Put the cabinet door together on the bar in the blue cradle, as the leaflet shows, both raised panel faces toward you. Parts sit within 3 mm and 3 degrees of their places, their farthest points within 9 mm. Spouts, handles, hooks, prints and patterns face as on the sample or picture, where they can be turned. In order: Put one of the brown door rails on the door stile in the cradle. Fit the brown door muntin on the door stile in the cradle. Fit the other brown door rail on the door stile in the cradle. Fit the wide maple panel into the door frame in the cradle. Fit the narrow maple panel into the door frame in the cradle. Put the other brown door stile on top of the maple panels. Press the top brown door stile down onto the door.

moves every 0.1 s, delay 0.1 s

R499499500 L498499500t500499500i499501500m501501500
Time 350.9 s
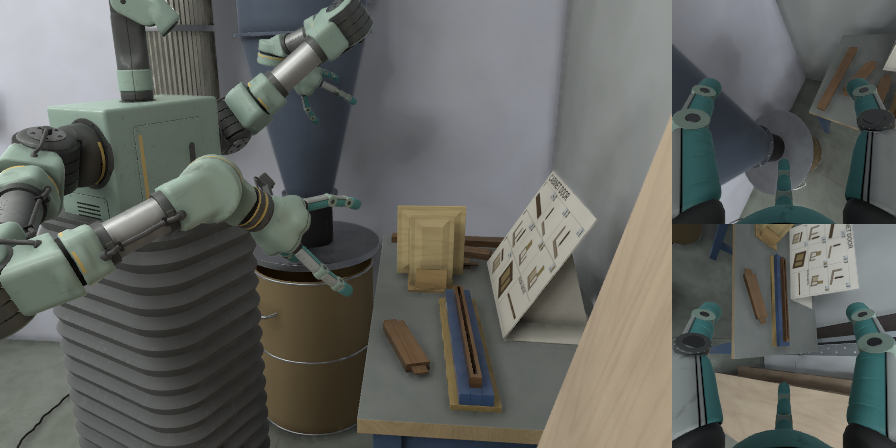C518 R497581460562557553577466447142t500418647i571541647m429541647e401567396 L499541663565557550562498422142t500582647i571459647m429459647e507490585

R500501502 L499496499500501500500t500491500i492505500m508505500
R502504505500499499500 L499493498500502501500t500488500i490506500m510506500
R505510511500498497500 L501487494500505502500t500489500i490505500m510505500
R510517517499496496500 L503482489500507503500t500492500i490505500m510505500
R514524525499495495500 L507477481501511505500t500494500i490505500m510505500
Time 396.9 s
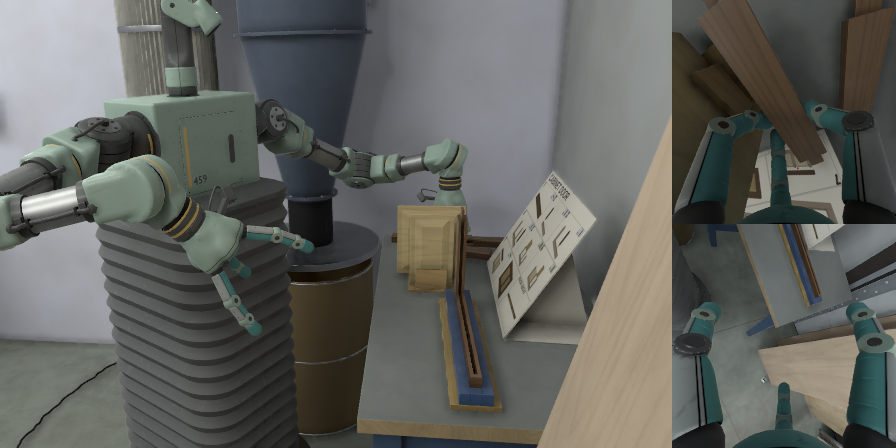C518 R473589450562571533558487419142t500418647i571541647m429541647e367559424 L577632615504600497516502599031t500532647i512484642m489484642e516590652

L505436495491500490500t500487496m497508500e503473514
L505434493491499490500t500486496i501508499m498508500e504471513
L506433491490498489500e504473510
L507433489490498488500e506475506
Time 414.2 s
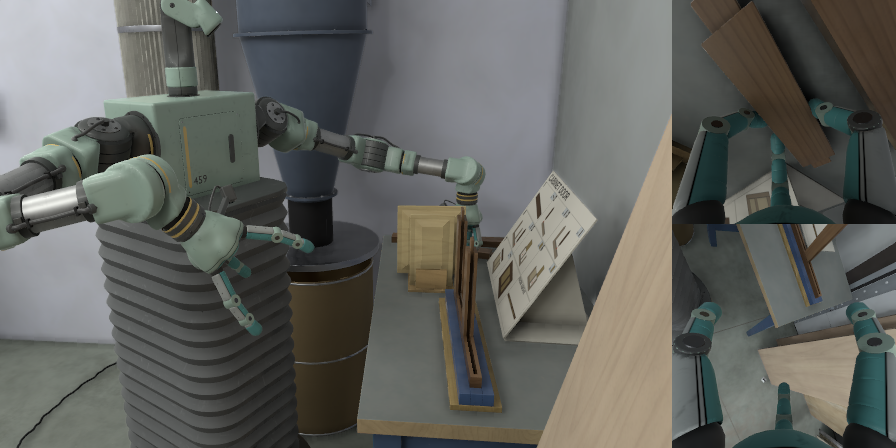C518 R473589450562571533558487419142t500418647i571541647m429541647e367559424 L593651638500600501543499590042t500538647i516481642m484482642e524579650

Lt500467486i491526490m509524491
Lt500468486i492525490m507524491
L499495500i494525491m505524492
L499491500
L499482500t500465485i493526490m506525491
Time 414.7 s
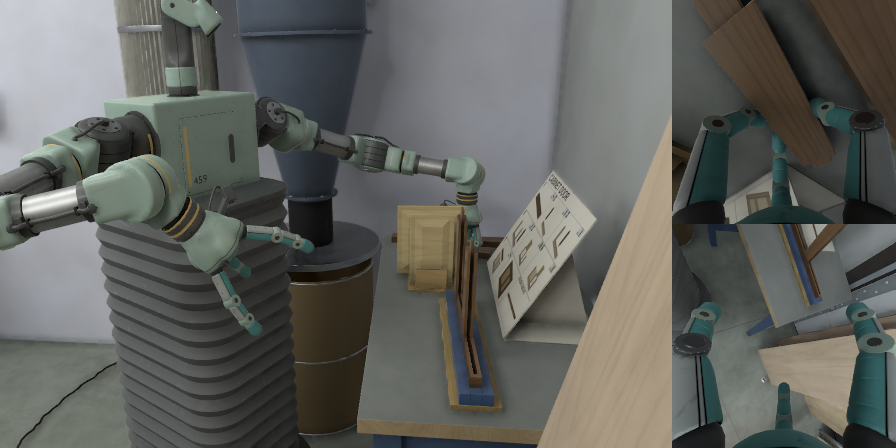C518 R473589450562571533558487419142t500418647i571541647m429541647e367559424 L593651638500600501543499590042t500540646i517483643m483483643e524579650

L499473500
L498470500i494527490m505525491
L498474500i495527491m504525492
L498483499t500464485i496527491m503526492
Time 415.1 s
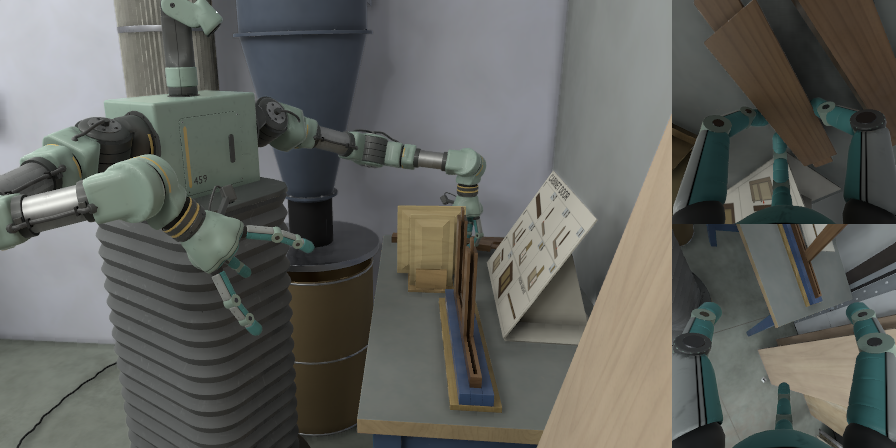C518 R473589450562571533558487419142t500418647i571541647m429541647e367559424 L593643638500600501543499590042t500540646i517484643m483484643e524576652

L499491500i497527491m502526492
hold
Li498527492m501526493
hold
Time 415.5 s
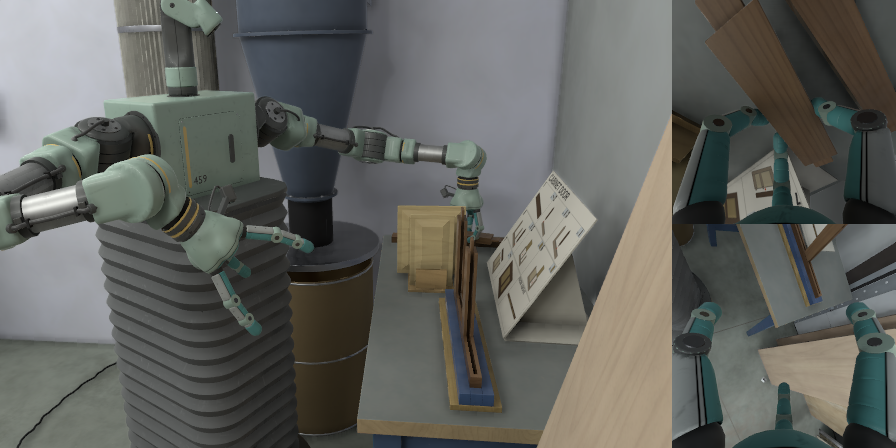C518 R473589450562571533558487419142t500418647i571541647m429541647e367559424 L593639638500600501543499590042t500541646i517484643m482485643e524574653

hold
L499493498500500499500
L500487496500499498500
L502476493501499495500
